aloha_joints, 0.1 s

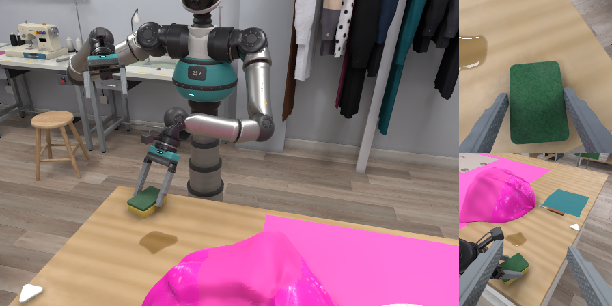R joints 31 60 -11 142 -120 69 32, 421 -139 285, 77 45 -45, 49 -87 -5, 80. L joints 42 18 -55 100 -157 80 39, 497 -11 30, 55 -19 -81, -32 -95 1, 69. Torso joints 310. Camera 1210 372 601, -86 -19 -48, -23 97 2
[0.731, 0.316, -0.959, 1.740, -2.737, 1.401, 0.684, 0.86, 0.544, 1.042, -0.194, 2.477, -2.094, 1.205, 0.559, 1.00, 0.310]

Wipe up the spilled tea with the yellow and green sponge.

[0.731, 0.316, -0.959, 1.741, -2.737, 1.401, 0.684, 0.82, 0.544, 1.042, -0.194, 2.477, -2.094, 1.205, 0.560, 1.00, 0.310]
